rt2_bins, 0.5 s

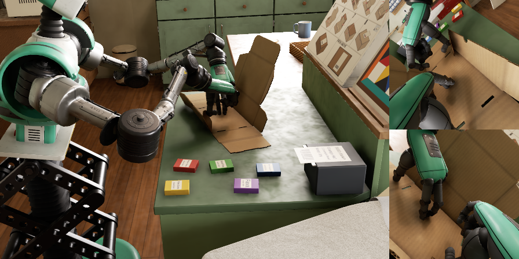R 555 -19 43, 16 7 -98, 91 36 18, 31, tips 16 15 107, 16 78 108, 6 44 74, -10 40 66, -22 39 60. L 559 111 15, 3 -2 -100, -1 100 -2, 96, tips 16 12 123, 24 -106 124, 6 -107 125, -10 -40 66, -21 -39 60. Base. Camera 336 -1266 567, 9 90 -42, 99 -12 -5

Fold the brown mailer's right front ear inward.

0 127 128 128 128 128 128 172 128 128 128 128 128 128 128 128 128 128 128 128 128 128 128 128 128 128 128 128 128 0 128 128 128 128 128 128 128 128 128 128 128 128 128 128 128 128 128 128
